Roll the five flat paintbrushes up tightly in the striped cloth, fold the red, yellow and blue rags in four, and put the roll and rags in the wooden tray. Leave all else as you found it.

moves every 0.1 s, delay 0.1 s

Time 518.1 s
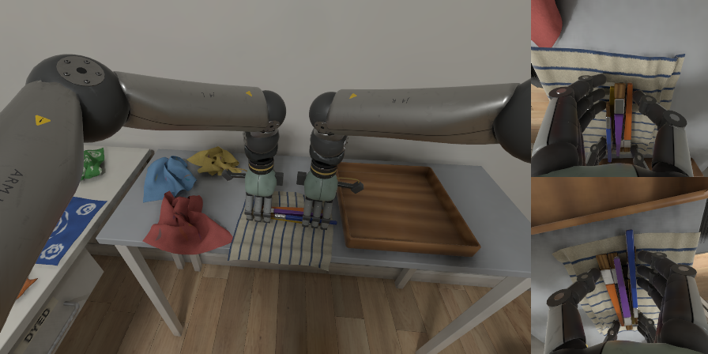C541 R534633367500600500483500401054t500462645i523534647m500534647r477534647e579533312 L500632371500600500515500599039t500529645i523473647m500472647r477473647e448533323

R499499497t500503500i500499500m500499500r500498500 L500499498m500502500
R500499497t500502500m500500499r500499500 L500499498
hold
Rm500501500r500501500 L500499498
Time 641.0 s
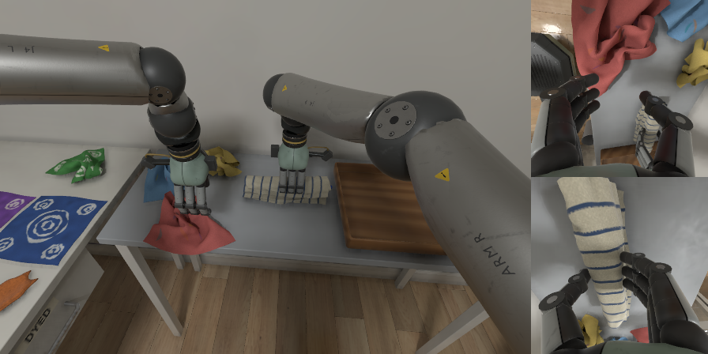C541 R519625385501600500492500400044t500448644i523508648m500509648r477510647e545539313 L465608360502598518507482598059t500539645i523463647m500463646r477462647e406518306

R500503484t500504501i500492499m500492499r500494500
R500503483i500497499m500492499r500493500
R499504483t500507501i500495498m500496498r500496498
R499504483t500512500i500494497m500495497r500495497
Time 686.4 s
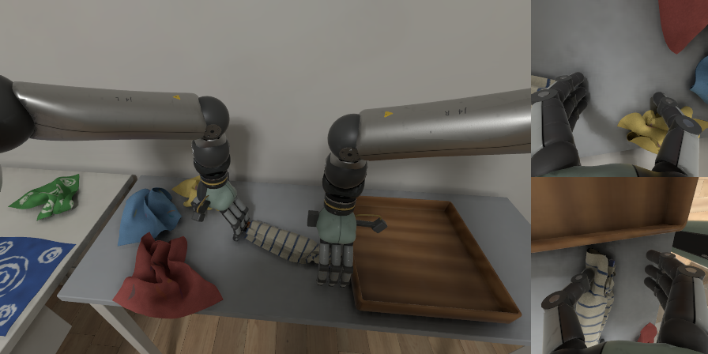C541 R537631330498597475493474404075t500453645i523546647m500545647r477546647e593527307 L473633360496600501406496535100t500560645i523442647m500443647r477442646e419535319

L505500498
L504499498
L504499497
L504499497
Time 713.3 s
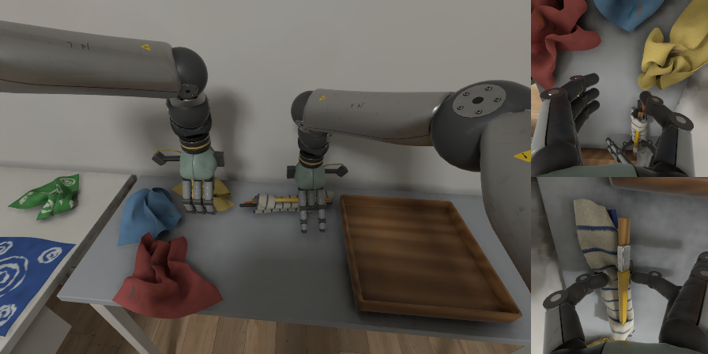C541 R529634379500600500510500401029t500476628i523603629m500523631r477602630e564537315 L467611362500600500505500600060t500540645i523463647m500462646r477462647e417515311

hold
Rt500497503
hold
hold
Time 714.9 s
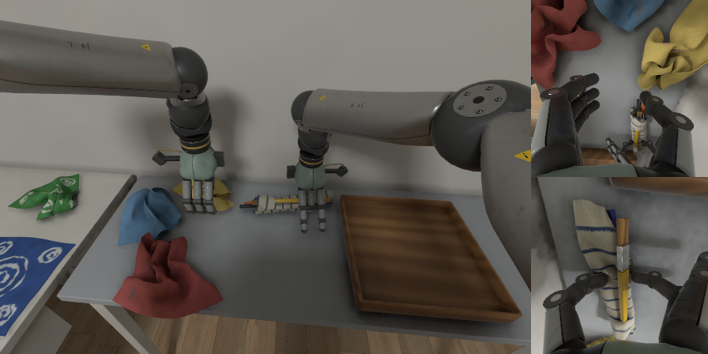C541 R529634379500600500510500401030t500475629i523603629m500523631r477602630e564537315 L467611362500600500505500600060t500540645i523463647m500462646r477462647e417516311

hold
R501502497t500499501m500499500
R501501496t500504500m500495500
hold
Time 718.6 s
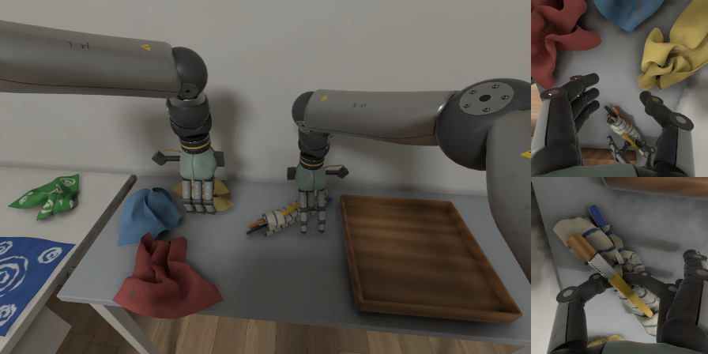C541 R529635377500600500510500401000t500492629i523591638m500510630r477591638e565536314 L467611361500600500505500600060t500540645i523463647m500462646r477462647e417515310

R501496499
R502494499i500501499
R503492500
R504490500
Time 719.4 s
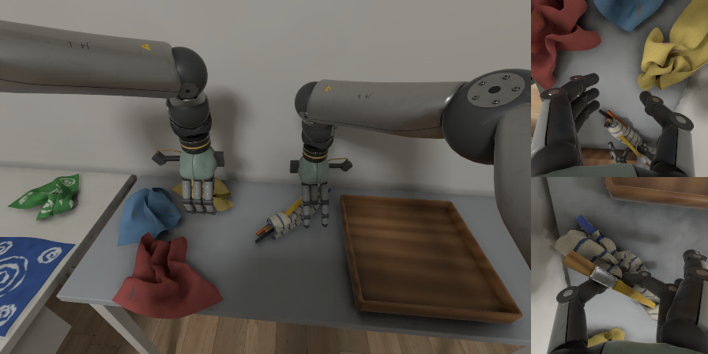C541 R531629378500600500510500401000t500492629i523591638m500510630r477590639e566533314 L467611361500600500505500600060t500540645i523463647m500462646r477462647e417515310

R505491501
R505492501
R505493501
R503495500
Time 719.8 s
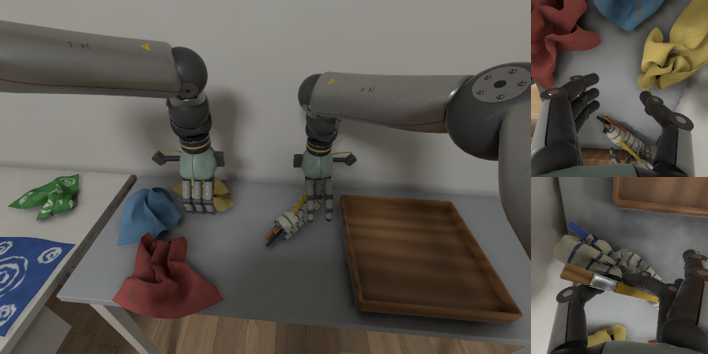C541 R533626380500600500510500401000t500492629i523590638m500510630r477590639e566532313 L467611361500600500505500600060t500540645i523463647m500462646r477462647e417515310

R502497499t500502499i500499501m500497499
R501498499r500499501
Ri500497502m500496499r500497502
Rt500501501i500513491m500499501r500512490
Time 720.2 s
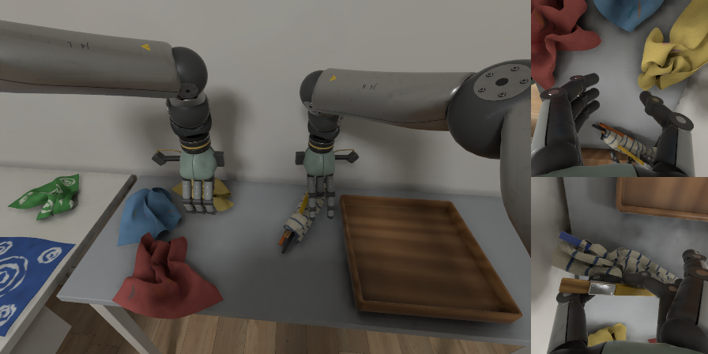C541 R534625380500600500510500401000t500492629i523590638m500510630r477590639e566531313 L467611361500600500505500600060t500540645i523463647m500462646r477462647e417515310

Rt500499500
Rt500502499i500509493m500497499r500510492
Rt500503498i500499501m500494497r500498502
Ri500495504r500496504
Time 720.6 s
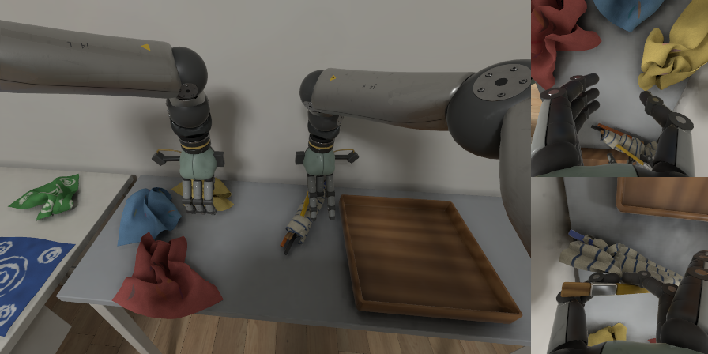C541 R534625380500600500510500401000t500492629i523600631m500510631r477600631e566531313 L467611361500600500505500600060t500540645i523463647m500462646r477462647e417515310

Ri500495504r500494505
Ri500495504r500494505
Ri500495504r500493505
Rr500493504
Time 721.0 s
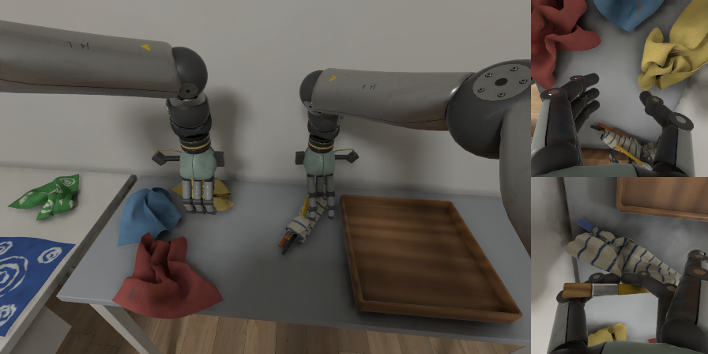C541 R534625380500600500510500401000t500492629i523595636m500509631r477595636e566531313 L467611361500600500505500600060t500540645i523463647m500462646r477462647e417515310

Ri500498501r500496503
Rr500495503
hold
Rr500499500
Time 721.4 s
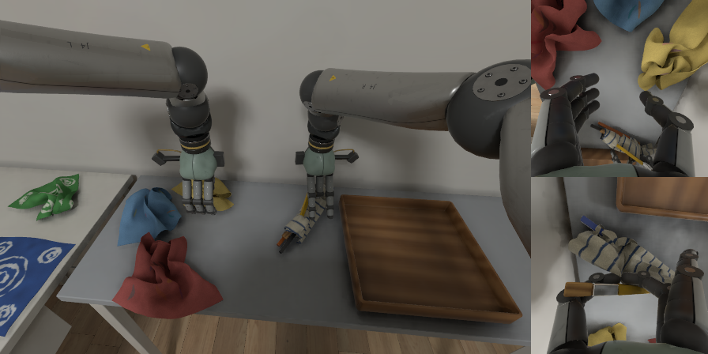C541 R534625380500600500510500401000t500492629i523589640m500509631r477589640e566531313 L467611361500600500505500600060t500540645i523463647m500462646r477462647e417515310

Rr500499500
Ri500504497r500498501
Rr500496502
hold
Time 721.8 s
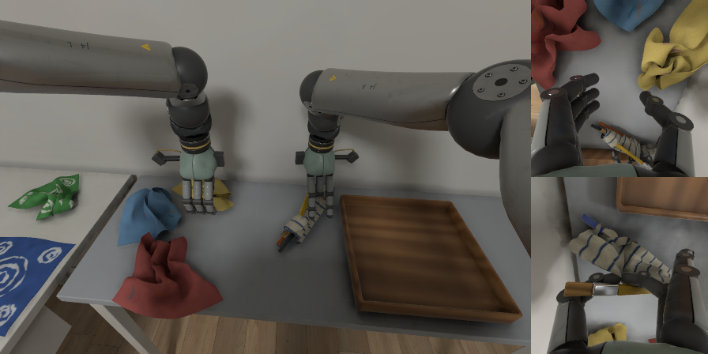C541 R534625380500600500510500401000t500492629i523587642m500509631r477585642e566531313 L467611361500600500505500600060t500540645i523463647m500462646r477462647e417515310

hold
hold
hold
hold
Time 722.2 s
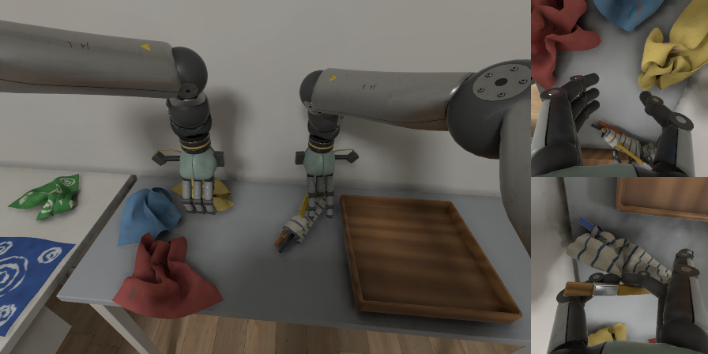C541 R534625380500600500510500401000t500492629i523586642m500509631r477582643e566531313 L467611361500600500505500600060t500540645i523463647m500462646r477462647e417515310

hold
hold
hold
hold
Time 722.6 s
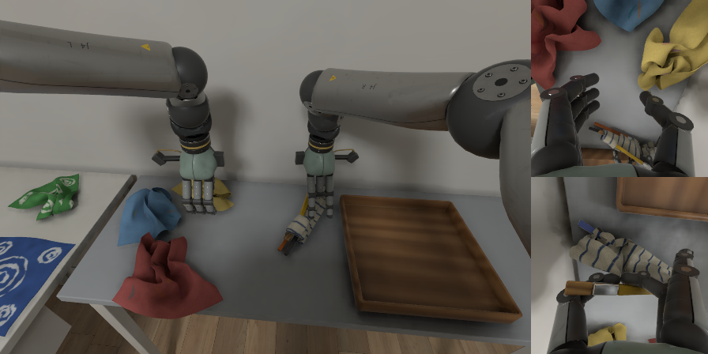C541 R534625380500600500510500401000t500492629i523586642m500509631r477582643e566531313 L467611361500600500505500600060t500540645i523463647m500462646r477462647e417515310

hold
hold
hold
Lt500501500i500497500m500498500r500497501
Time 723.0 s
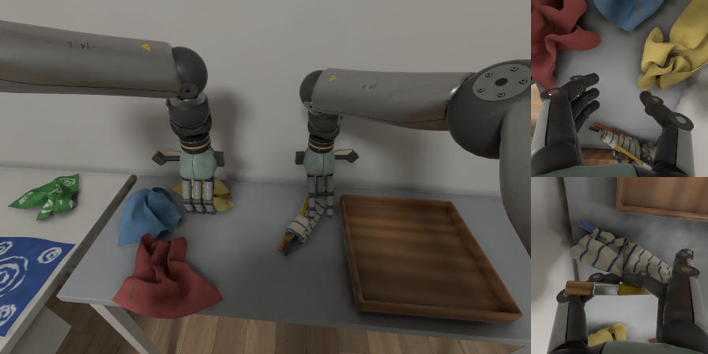C541 R534625380500600500510500401000t500492629i523586642m500509631r477582643e566531313 L467611361500600500505500600060t500540645i523463647m500462646r477462647e417515310

Lt500510502i500482501m500490502r500482502
Lt500520503i500461498m500483502r500464498
Lt500531501i500450489m500472501r500454491
Lt500525499i500461487m500473499r500455482
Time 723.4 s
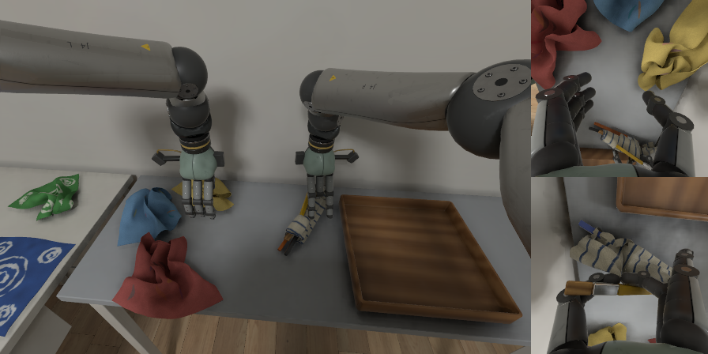C541 R534625380500600500510500401000t500492629i523586642m500509631r477582643e566531313 L467611361500600500505500600077t500548647i523444648m500453648r477444649e417515310

Lt500516498i500477488m500482498r500474487
Lt500508498i500488492m500492498r500487491
Lt500506498i500490492r500492494
hold
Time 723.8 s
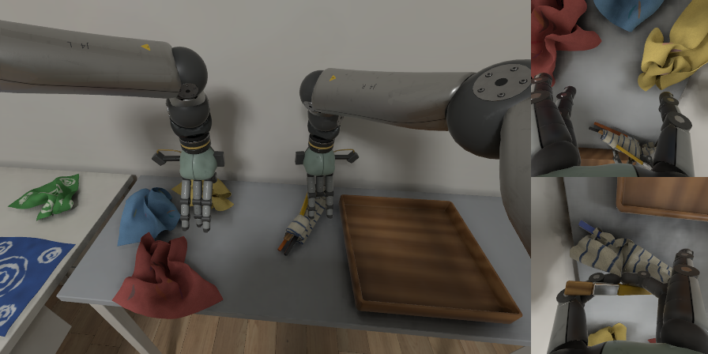C541 R534625380500600500510500401000t500492629i523586642m500509631r477582643e566531313 L467611361500600500505500600126t500572647i523404635m500427647r477403633e417515310

Lt500502499
hold
L501499498t500497500m500503500
L502499498500499500500t500494500m500507500
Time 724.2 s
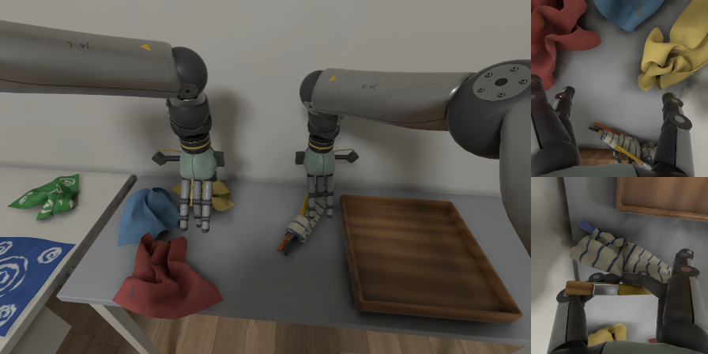C541 R534625380500600500510500401000t500492629i523586642m500509631r477582643e566531313 L467611361500600500505500600126t500575645i523398629m500426647r477397629e417515310

L504499497500497500500t500491500m500509500
L507499495500494500500t500490499m500510499
L509500494501493500500t500491499m500510499
L511500494501492501500t500492499m500510499
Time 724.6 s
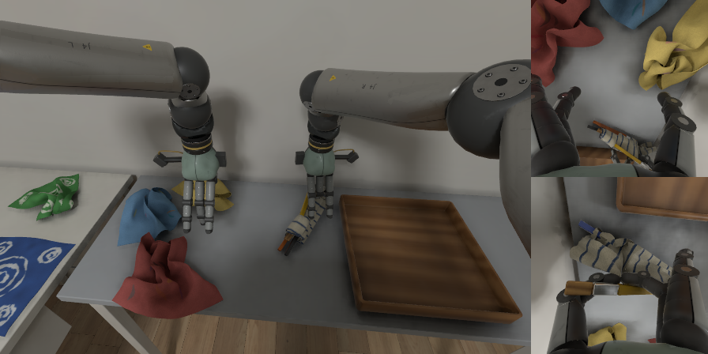C541 R534625380500600500510500401000t500492629i523586642m500509631r477582643e566531313 L469611360500600500500500600112t500566646i523397629m500436647r477397629e417516311

L512500494500491500500t500493500m500510500
L513499493500490500500t500494500m500511500
L511500493500490500500t500493500m500511501
L512500493500491500500t500492500m500512500
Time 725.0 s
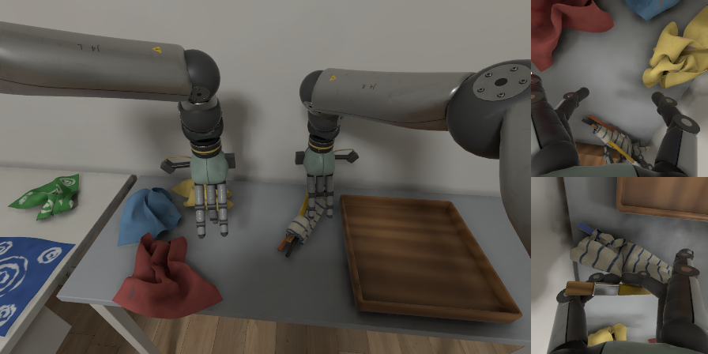C541 R534625380500600500510500401000t500492629i523586642m500509631r477582643e565531313 L474612358500600500486500599091t500558645i523397629m500449646r477397629e419516312

L512500493500491500500t500492500m500512500
L512500493500490500500t500491500m500510500
L512500493500490500500t500491500m500505500
L512500493500491500500t500491500m500503500
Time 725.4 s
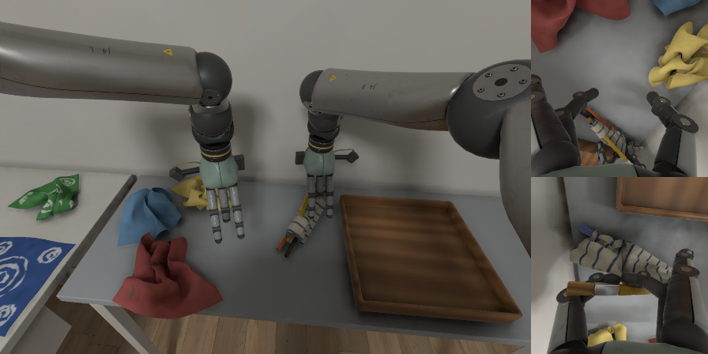C541 R534625380500600500510500401000t500492629i523586642m500509631r477582643e565531313 L479612356500600500472500596069t500549645i523397629m500463647r477397629e422518313

L512500493500491500500t500491500
L512500494500491500500t500491500e510500503
L512501494500490500500t500498499i500501501m500506499r500501501
L512501494501490500500i500500501m500501500
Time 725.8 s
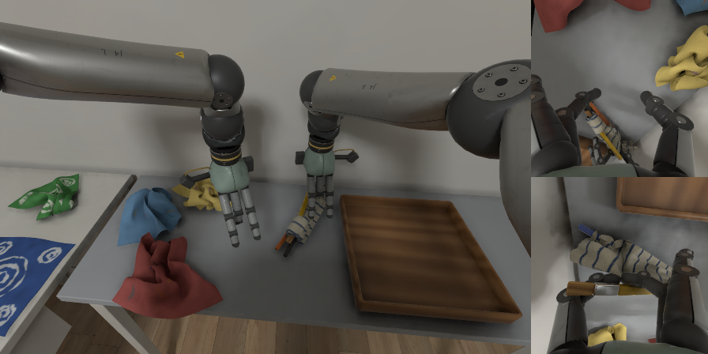C541 R534625380500600500510500401000t500492629i523586642m500509631r477582643e565531313 L484612353500600500459500591056t500540645i523397629m500465647r477397629e425518314

L513501494500491500500t500498500
L516502494500491500500t500497500
L518503494500490500500r500500499
L520504494500490500500i500499499m500499500e517503504
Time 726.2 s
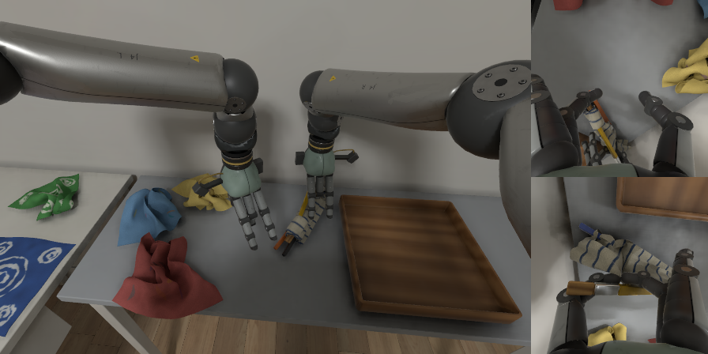C541 R534625380500600500510500401000t500492629i523586642m500509631r477582643e565531313 L490613351500600500446500584053t500538645i523398630m500467647r477398630e429519316

L519505494501491500500r500499499e519498502
L519505494501491500500e519497501
L519505494500490500500i500498498r500497498
L518505495500491500500r500497497
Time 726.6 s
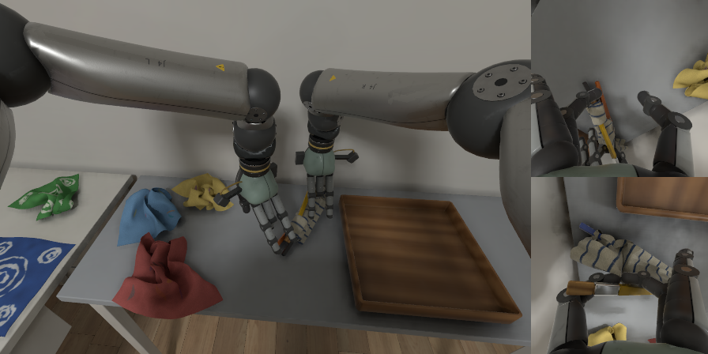C541 R533625380500600500510500401000t500492629i523586642m500509631r477582643e565531313 L498616349499600500434499575052t500536645i523399631m500466647r477400632e436519317

L519505495500491499500r500498498
L519505495501490499500
L517505495501491500500
L516504495500492500500
